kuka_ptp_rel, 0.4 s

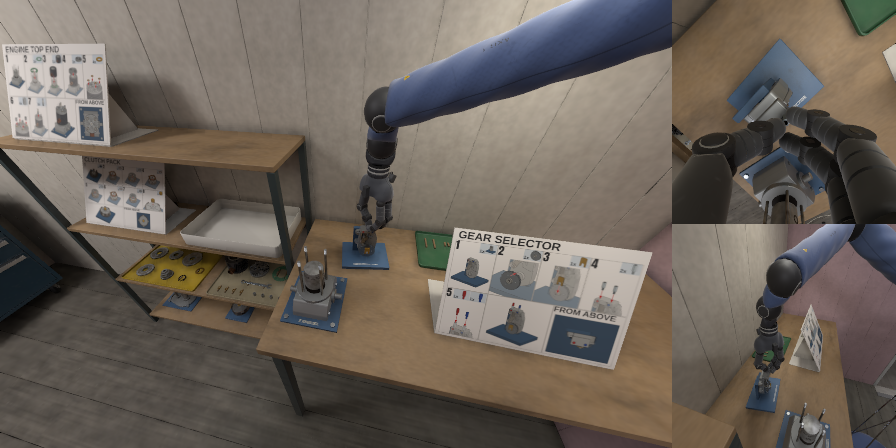R joints 123 10 -121 102 -60 27 -54, 729 66 998, 0 1 -100, -59 -81 -1, 0, tips 0 -10 177, 15 11 179, -15 6 176. Torso joints 623. Base. Camera 141 21 1452, 76 21 -62, 27 -96 0

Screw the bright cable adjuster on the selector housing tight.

PTP_REL {A1 -3.54, A2 1.04, A3 4.74, A4 -1.67, A5 -6.00, A6 -1.84, A7 40.50}
